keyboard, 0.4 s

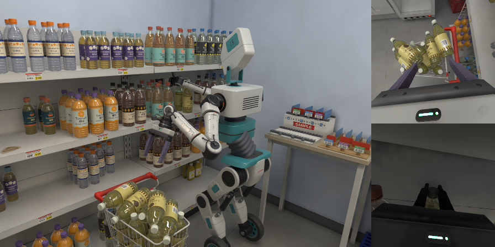R -216 281 2220, -68 8 73, 73 0 69, 30. L -157 567 1294, -32 89 -32, -75 -4 66, 106. Base. Camera 1423, 1 28 96, 100 -3 0

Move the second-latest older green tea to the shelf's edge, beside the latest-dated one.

R> r13 x30
